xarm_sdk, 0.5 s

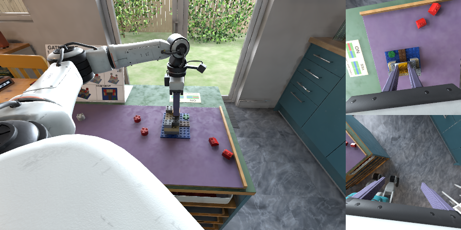R 361 -270 347, 0 0 -100, 0 -100 0, 128. L 469 420 100, 0 0 -100, -70 -71 0, 30. Base. Head 48 41. Camera 127 63 501, 51 56 -66, 74 -67 0
right.set_servo_cartesian([360.6, -269.6, 347.0, -179.9, 0.0, 0.0])
right.set_gripper_position(850)
left.set_servo_cartesian([468.5, 419.5, 100.4, -179.7, 0.0, -44.8])
left.set_gripper_position(202)
base.move(0.0, 0.0, 0.0)
head.move(48.0, 41.0)

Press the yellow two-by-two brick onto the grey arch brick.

right.set_servo_cartesian([360.5, -269.7, 347.1, -179.9, 0.0, 0.0])
left.set_servo_cartesian([468.2, 419.6, 100.4, -179.7, -0.1, -44.7])
left.set_gripper_position(9)
head.move(47.9, 41.0)
